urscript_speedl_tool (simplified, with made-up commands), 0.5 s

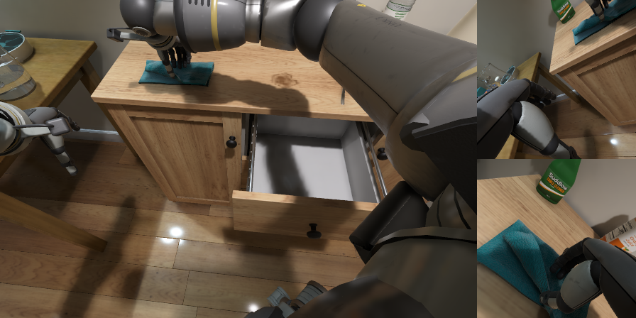R -173 349 522, 0 100 0, 7 0 100, 28, tips 13 18 105, 18 59 106, 3 58 106, -12 59 103, -24 61 92. L -301 315 234, -2 100 4, 37 4 -93, 81, tips 13 10 103, 18 -89 104, 3 -89 105, -11 -90 102, -24 -88 86. Camera 1185, 0 83 55, 100 0 0

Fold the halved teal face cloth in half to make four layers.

right: speedl(in_tool([0.011, -0.010, -0.060, 0.00, 0.00, -0.08]), a=5)
right: rq_move(148)
right: set_thumb([0.000, 0.000, 0.000])
right: set_index([0.001, -0.002, 0.000])
right: set_middle([0.001, 0.005, 0.000])
right: set_ring([0.002, 0.003, -0.002])
right: set_little([0.001, 0.004, -0.001])
left: speedl(in_tool([0.000, 0.000, 0.000, 0.00, 0.00, 0.00]), a=5)
left: rq_move(0)
left: set_thumb([0.000, 0.000, 0.000])
left: set_index([0.000, 0.000, 0.000])
left: set_middle([0.000, 0.000, 0.000])
left: set_ring([0.000, 0.000, 0.000])
left: set_little([0.000, 0.000, 0.000])
